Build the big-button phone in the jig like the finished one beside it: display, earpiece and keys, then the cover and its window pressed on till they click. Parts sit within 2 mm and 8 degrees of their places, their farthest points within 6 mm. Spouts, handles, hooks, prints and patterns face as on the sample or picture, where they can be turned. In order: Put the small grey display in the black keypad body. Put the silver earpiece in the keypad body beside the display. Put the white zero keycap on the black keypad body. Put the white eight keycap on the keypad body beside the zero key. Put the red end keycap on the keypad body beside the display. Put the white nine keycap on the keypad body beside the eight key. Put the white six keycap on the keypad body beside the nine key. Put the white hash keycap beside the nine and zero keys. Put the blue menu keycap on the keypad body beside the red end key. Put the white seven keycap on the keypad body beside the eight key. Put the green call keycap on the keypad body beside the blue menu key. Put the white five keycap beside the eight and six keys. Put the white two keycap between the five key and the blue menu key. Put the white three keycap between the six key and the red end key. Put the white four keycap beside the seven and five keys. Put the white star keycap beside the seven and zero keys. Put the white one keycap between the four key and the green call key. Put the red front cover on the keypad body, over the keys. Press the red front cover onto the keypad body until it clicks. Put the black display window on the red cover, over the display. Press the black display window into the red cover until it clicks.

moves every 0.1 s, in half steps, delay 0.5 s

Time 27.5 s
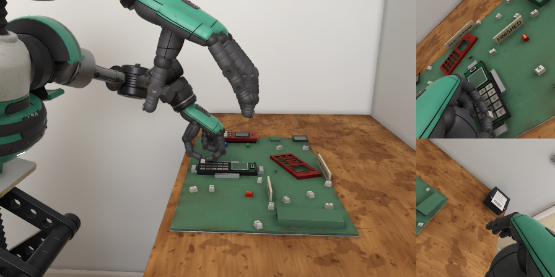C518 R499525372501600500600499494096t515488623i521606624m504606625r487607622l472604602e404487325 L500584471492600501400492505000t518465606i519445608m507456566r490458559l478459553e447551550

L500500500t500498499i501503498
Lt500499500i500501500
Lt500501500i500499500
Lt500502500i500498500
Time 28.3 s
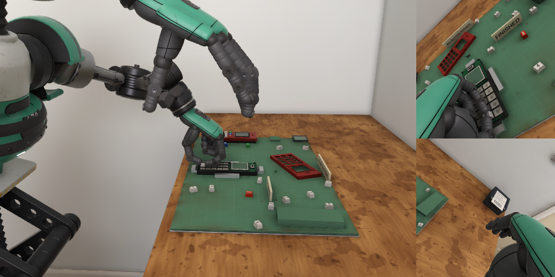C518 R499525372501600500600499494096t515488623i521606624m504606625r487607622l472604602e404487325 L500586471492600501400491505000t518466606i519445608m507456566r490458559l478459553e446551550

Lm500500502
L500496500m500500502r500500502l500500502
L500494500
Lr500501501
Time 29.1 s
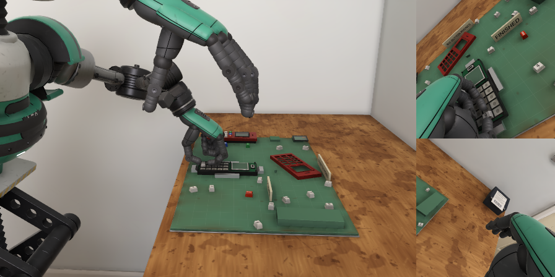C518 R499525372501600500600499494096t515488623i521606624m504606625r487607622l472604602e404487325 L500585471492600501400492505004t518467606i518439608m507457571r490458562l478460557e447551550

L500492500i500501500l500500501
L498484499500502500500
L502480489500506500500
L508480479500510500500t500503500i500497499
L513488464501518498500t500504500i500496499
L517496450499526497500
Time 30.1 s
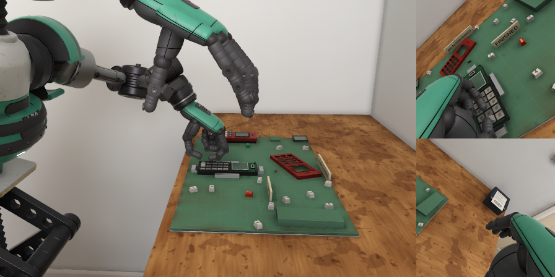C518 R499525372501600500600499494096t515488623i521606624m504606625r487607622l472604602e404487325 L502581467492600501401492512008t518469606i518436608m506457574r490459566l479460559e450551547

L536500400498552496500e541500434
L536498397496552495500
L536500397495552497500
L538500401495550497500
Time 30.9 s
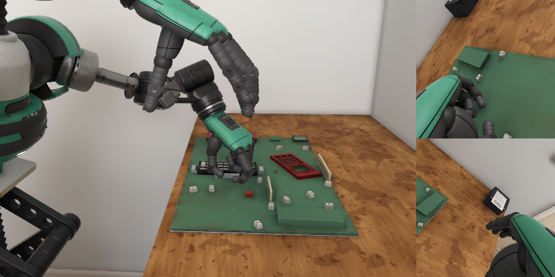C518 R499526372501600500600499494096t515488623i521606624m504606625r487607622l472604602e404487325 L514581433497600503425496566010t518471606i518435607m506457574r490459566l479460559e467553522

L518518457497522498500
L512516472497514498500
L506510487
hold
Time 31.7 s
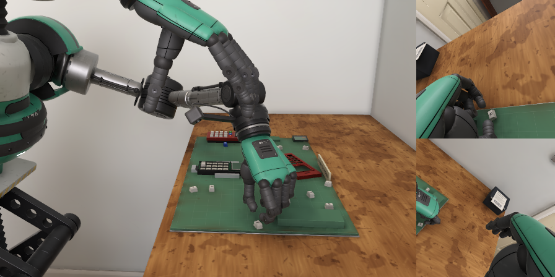C518 R499526371501600500600499494096t515488623i521606624m504606625r487607622l472604602e404487325 L525585407500600500464500593010t518471606i518435607m506457574r490459566l479460559e472551498

L499506502
L497510501
L497514501500502500500
L500512500
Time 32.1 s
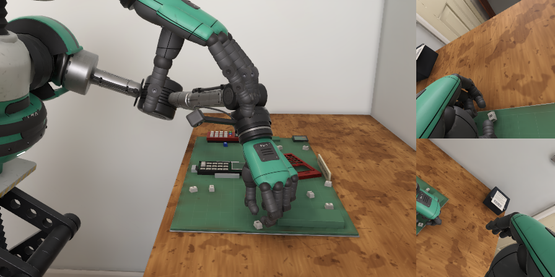C518 R499525372501600500600499494096t515488623i521606624m504606625r487607622l472604602e404487325 L525585406500600500464500593010t518471606i518435607m506457574r490459566l479460559e472551498

L500510500
L500506500t500497500i500502500
Lt500495500i500505500
hold
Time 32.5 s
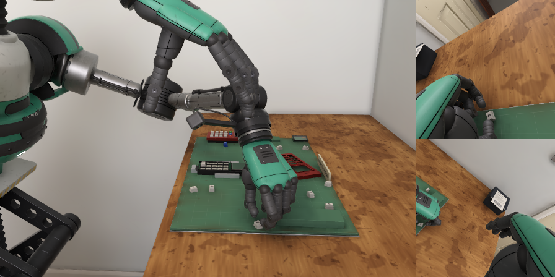C518 R499525372501600500600499494096t515488623i521606624m504606625r487607622l472604602e404487325 L525587407500600500465500593010t518471606i518435607m506457574r490459566l479460559e472552498

Li500505500
Li501505500
Lt500499500i501505500
Li500501500
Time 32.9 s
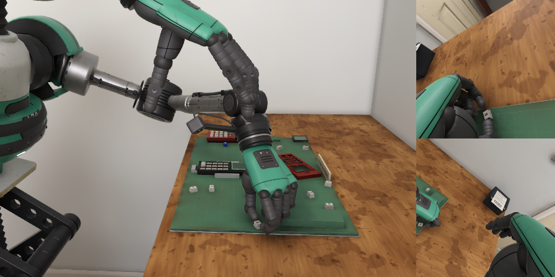C518 R499525372501600500600499494096t515488623i521606624m504606625r487607622l472604602e404487325 L525588407500600500465500594007t518468606i518437608m506457574r490459566l479460559e471553498

Lt500500499i500501499
L500498500t500499498i500502498m500500497r500500497l500500498
L500492500t500498498i500504498
L499482502500498500500t500497499m501500497l501500497
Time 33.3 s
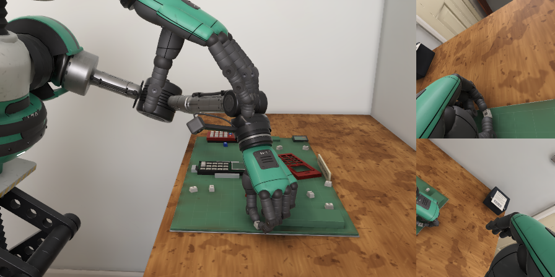C518 R499525372501600500600499494096t515488623i521606624m504606625r487607622l472604602e404487325 L525588407500600500465500594002t518466607i519442608m506457574r490459566l479460559e471553498

L497474505500492500500m501500497r500500497
L495468511500486500500m500500497l500499498
L494470517500476500500m500500497r499500497l500499498e505488526
L490476524502466501500e502490532
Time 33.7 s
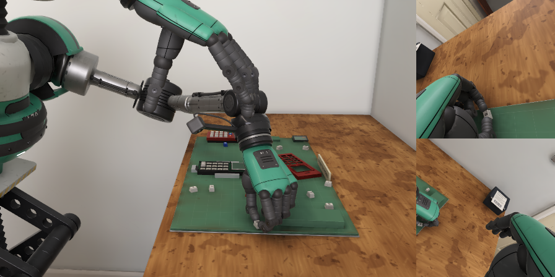C518 R499526372501600500600499494096t515488623i521606624m504606625r487607622l472604602e404487325 L525588407500600500465500594002t518466606i518442608m506457572r490459563l478460558e472553498

L489488533503454502500e497496536
L486494541503444502500
L483500546503436502500m500499499r500499499l500500499
L482500552503428502500
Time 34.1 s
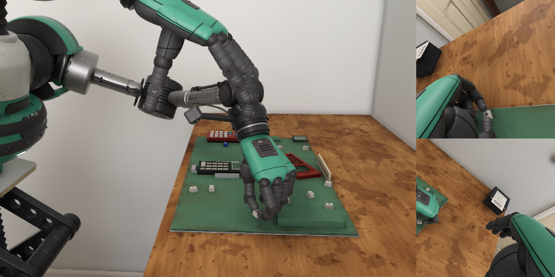C518 R499526371501600500600499494096t515488623i521606624m504606625r487607622l472604602e404487325 L524582409500600499455500589002t518466606i518442608m506457568r490459560l479460555e472551501

L481500557502424504500
L478500562502422504500
L476498565502422504500
L476498570502422504500e497504512
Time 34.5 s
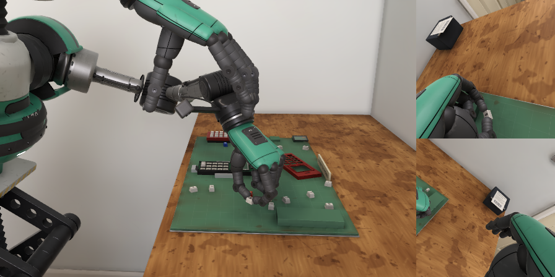C518 R499525372501600500600499494096t515488623i521606624m504606625r487607622l472604602e404487325 L521580417498600501425498566002t518466606i518442608m507457567r490459559l478459554e471551508

L476500572501422506500e496504510
L476500572501422506500e496506507
L474500571500422507500e500492512
L476502570500424507500e510454525
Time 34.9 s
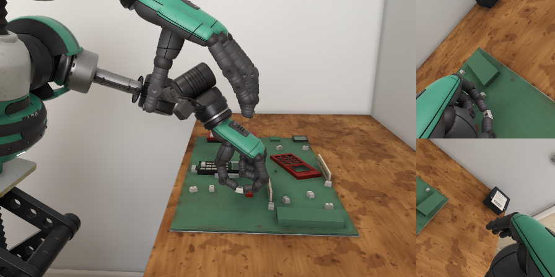C518 R499526372501600500600499494096t515488623i521606624m504606625r487607622l472604602e404487325 L517581429495600500402495517002t518466606i518442608m507456566r490459559l478459553e469553512

L477500568500424507500e518412535
L478500569500422504500e516396536
L478500566500422504500e508406529
L479498560497424505500e501426522
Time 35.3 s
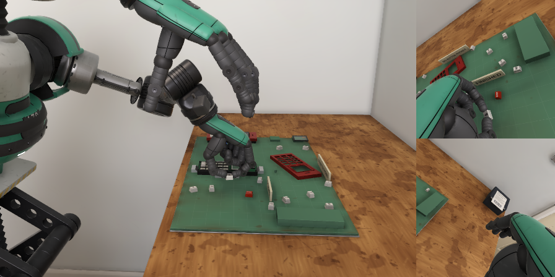C518 R499525372501600500600499494096t515488623i521606624m504606625r487607622l472604602e404487325 L511581444493600496408492463002t518466606i518442608m507456566r490459559l478459553e469554515

L482498552497430505500e496446521
L483500546497438505500e495462516
L486502538498448503500e495478516
L488504530499458502500e494488513
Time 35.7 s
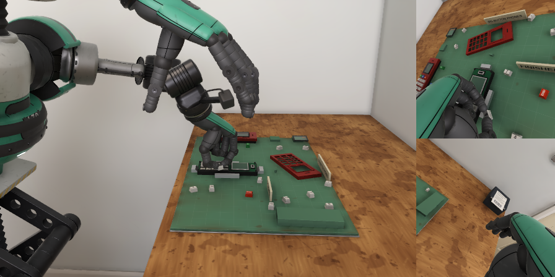C518 R499525372501600500600499494096t515488623i521606624m504606625r487607622l472604602e404487325 L506581459495599490446489416002t518466606i518442608m507456566r490459559l478459553e471536522

L491506522499470502500e495492511
L495506516499480502500e496492507
L497504508499490502500e498496503
hold
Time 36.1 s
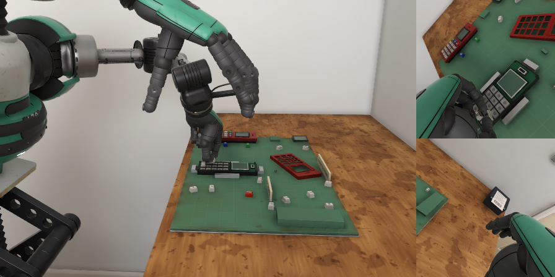C518 R499526372501600500600499494096t515488623i521606624m504606625r487607622l472604602e404487325 L503581467498599486486486402002t518466606i518442608m507456566r490459559l478459553e470527527

hold
hold
L498502499508504498500e505486489
L496506500514506497500e508474479
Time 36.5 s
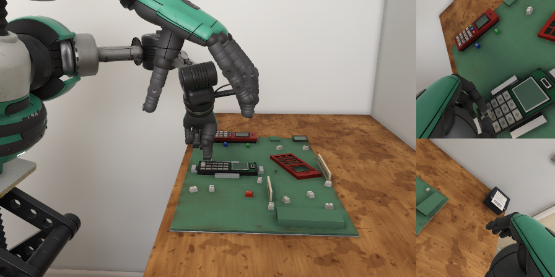C518 R499525372501600500600499494096t515488623i521606624m504606625r487607622l472604602e404486325 L502582470500599485498485401002t518466606i518442608m507456566r490459559l478459553e469526528

L498508499514506497500
L498510499e505484489
L500512500e503484492
L500508500e501484494
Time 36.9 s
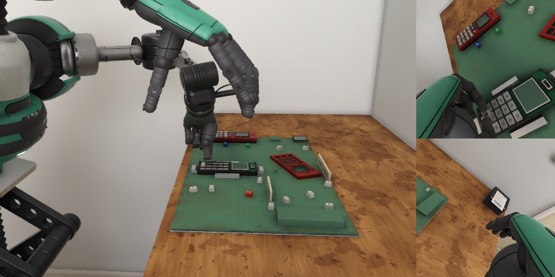C518 R499525372501600500600499494096t515488623i521606624m504606625r487607622l472604602e404486325 L502582470500599487497487401002t518466606i518442608m507456566r490459559l478459553e469525528

L500506500e500486496
L499504502e500488496
Le499494502
L500500500t500498499i500502499
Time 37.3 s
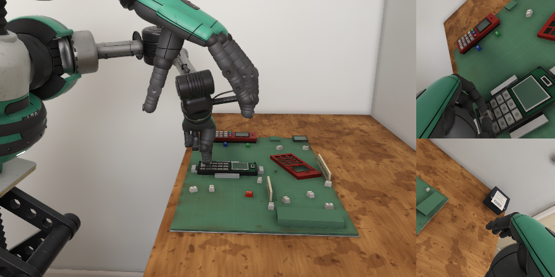C518 R499526372501600500600499494096t515488623i521606624m504606625r487607622l472604602e404487325 L502585470501600493494493400002t518466606i518442608m507456566r490459559l478459553e471521525

L500500500t500499500i500501500
Lt500501500i500499500
Lt500502500i500498500
Lt500502500i500497500
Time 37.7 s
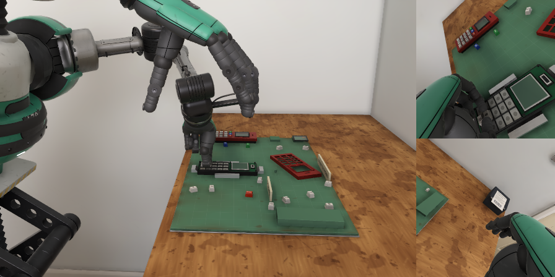C518 R499526371501600500600499494096t515488623i521606624m504606625r487607622l472604602e404487325 L502586470501600493494493400002t518466606i518442608m507456566r490459559l478459553e471519524

Lt500503500
Lt500501500i499497500m500500502r500500502l500500502
Lm500501505l501502503
Lt500499500m500500506l501502503
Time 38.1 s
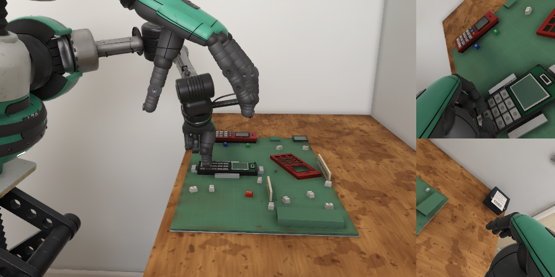C518 R499525372501600500600499494096t515488623i521606624m504606625r487607622l472604602e404487325 L502586470501600493494493400004t518467606i518441608m507456566r490459559l478459553e471519524

L500496500m500500505r500500502l501501503
L500492500e499486497
Lr500500502e499484497
Lr500500502l500500502
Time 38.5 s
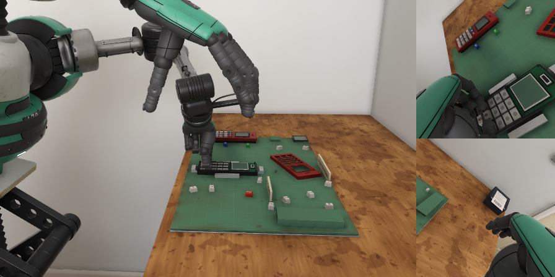C518 R499525372501600500600499494096t515488623i521606624m504606625r487607622l472604602e404487325 L502586470501600493494493400007t518469606i518438608m507457570r490459561l479461556e471519524

Lr500500502
Lm499500501r500500502
hold
L500492500m500500501r500501501
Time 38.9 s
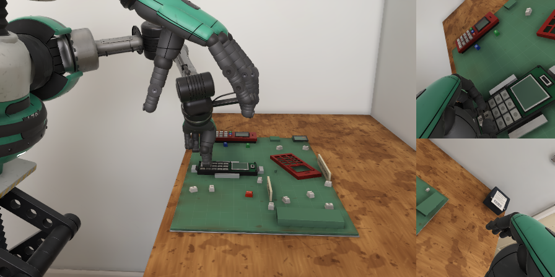C518 R499526372501600500600499494096t515488623i521606624m504606625r487607622l472604602e404487325 L502585470501600493494493400007t518469606i518437608m507456573r490459563l479461558e470517524

L500484500r500501501e498480496
L505480492500502500500e500468486
L510482480502502501500e504464472
L521490463504504500500e509462447
L530494448504506500500e510458426
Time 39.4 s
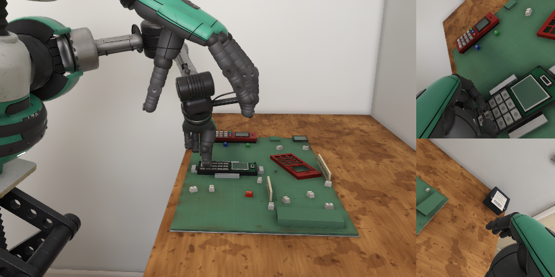C518 R499525372501600500600499494096t515488623i521606624m504606625r487607622l472604602e404487325 L502584470501600493494493400007t518469606i518437608m506457574r490459565l479461559e470517524

L541498431503508499500e513472411
L546498423503508499500e513494407
L547500416503508499500e513514404
L547500416503508499500e506520407
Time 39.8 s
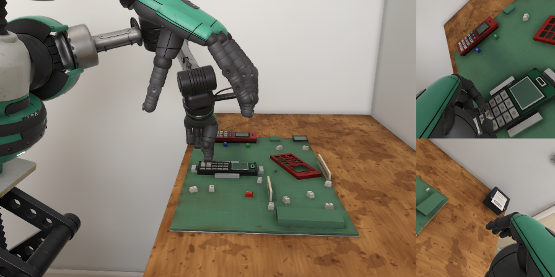C518 R499526372501600500600499494096t515488623i521606624m504606625r487607622l472604602e404487325 L504581466500600494493494400007t518469606i518437608m506457574r490460566l479461559e471510518

L541510427503508499500e504528411
L536514438503508499500e501536427
L526518455e502546452
L516516470501504498500e501540472
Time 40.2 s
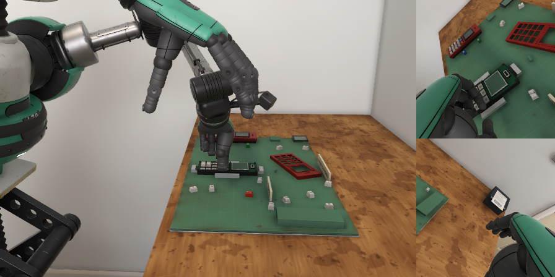C518 R499525372501600500600499494096t515488623i521606624m504606625r487607622l472604602e404487325 L514581449500600497487497401007t518469606i518437608m506457574r490460566l479461559e474507499

L507510488e500522488
L502504497
hold
hold
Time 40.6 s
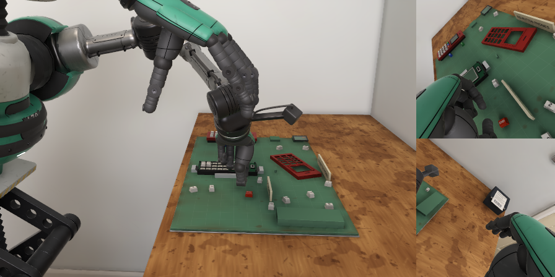C518 R499526371501600500600499494096t515488623i521606624m504606625r487607622l472604602e404487325 L521583438499600499483499402007t518469606i518437608m506457574r490460566l479461559e474515483

L499506502
L499512502498498499500e503516507
L499514502e505522508
L499512502e504520505
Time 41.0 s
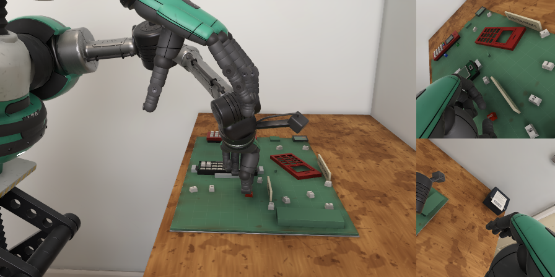C518 R499525372501600500600499494096t515488623i521606624m504606625r487607622l472604602e404486325 L522585436500600499482499402007t518469606i518437608m506457574r490460566l479461559e474517481

L499510502
L500504500t500497500i501503500
Lt500495500i501505500
Li501505500
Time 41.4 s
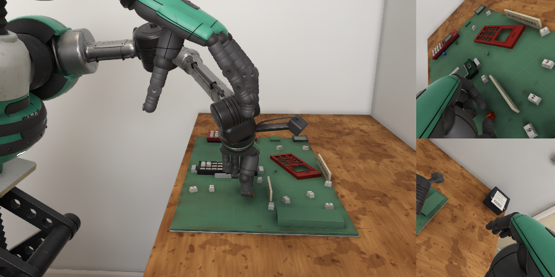C518 R499526372501600500600499494096t515488623i521606624m504606625r487607622l472604602e404487325 L522587436500600498482498402007t518469606i518437608m506457574r490460566l479461559e475520482

Li500505500
Li500505500
Lt500499500i500503500
Lt500501499i500502499m500500499
